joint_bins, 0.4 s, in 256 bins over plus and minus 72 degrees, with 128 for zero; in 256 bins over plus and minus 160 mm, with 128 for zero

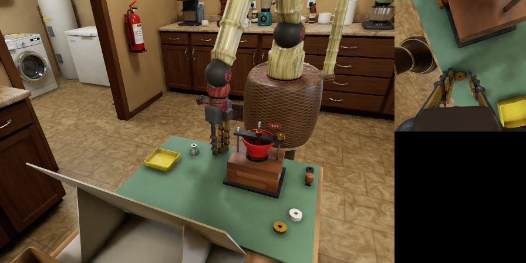R joints 18 20 35 95 0 31 -90, 535 -162 873, -1 0 -100, 95 -31 -1, 37. Torso joints 254. Camera 1267 78 1399, -79 -35 -51, -38 93 -5

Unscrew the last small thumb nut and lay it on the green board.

128 125 127 129 129 130 128 72 128
